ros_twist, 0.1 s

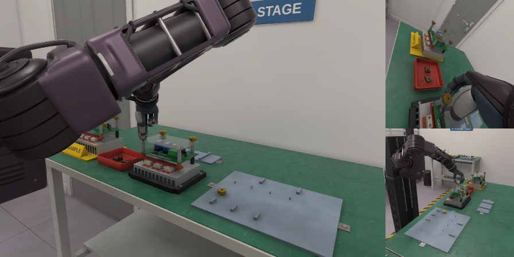R 440 47 125, 0 -1 -100, 70 71 -1, 24, tips 12 21 104, 20 58 105, 5 58 105, -8 33 53, -18 34 47. Base. Camera -59 -476 324, 80 55 -24, 57 -82 2

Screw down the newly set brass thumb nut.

twist: {linear: {x: 0.003, y: 0.003, z: 0.001}, angular: {x: 0.03, y: -0.04, z: 1.36}}
gripper: {position: 0.025}
thumb: {thumb_x: 0.000, thumb_y: 0.000, thumb_z: 0.000}
index: {index_x: 0.000, index_y: 0.000, index_z: 0.000}
middle: {middle_x: 0.000, middle_y: 0.000, middle_z: 0.000}
ring: {ring_x: 0.001, ring_y: -0.001, ring_z: 0.010}
little: {little_x: 0.000, little_y: 0.000, little_z: 0.000}
cmd_vel: {linear: {x: 0.000, y: 0.000}, angular: {z: 0.00}}
